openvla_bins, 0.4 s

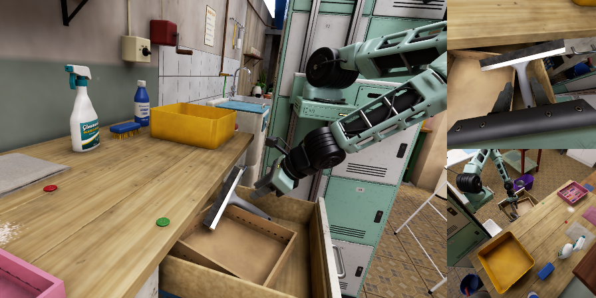R 95 116 680, -60 53 61, 35 -51 79, 38. Camera 1183, 10 -94 -32

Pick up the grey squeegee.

132 149 144 128 128 128 88
